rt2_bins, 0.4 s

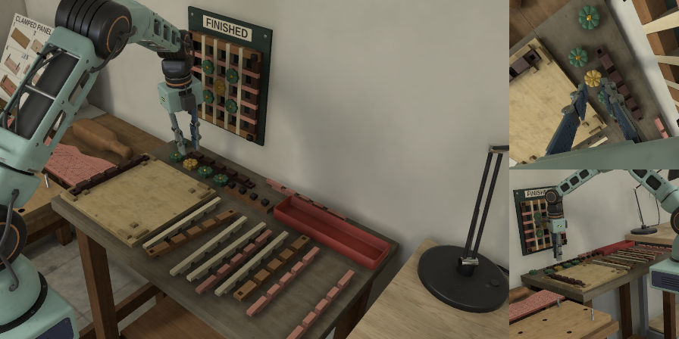R 623 161 78, 12 -3 -99, 94 -32 12, 27. Base. Camera -151 -636 725, 67 50 -55, 62 -78 5

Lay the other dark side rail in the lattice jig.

0 157 110 121 123 125 180 205 128 128 128
